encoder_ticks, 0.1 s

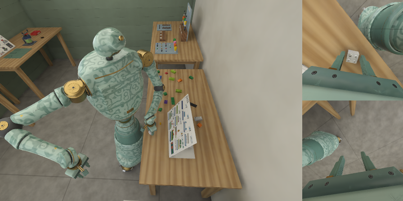R joints 67 93 -92 125 -128 79 164, 282 -432 223, 0 -1 -100, 48 -88 1, 50. L joints 12 21 -59 102 53 -107 -6, 257 87 20, 0 -1 -100, -99 16 0, 47. Torso joints 437. Base. Camera 733 -282 1087, -52 42 -74, 66 75 -3
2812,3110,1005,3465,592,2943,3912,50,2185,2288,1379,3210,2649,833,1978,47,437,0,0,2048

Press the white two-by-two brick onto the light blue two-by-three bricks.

2813,3110,1005,3465,592,2944,3911,50,2185,2287,1378,3203,2647,840,1974,0,437,0,0,2048
